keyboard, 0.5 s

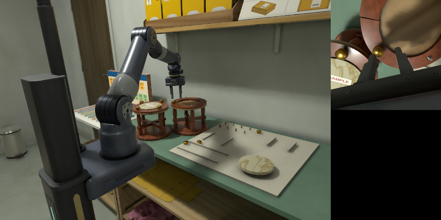R 42 360 1370, 2 100 3, 98 -1 -19, 39. Base. Camera 583, -2 31 95, 100 7 0

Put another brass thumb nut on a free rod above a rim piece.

> d132 f1 s48 i10 e13 l6 z3
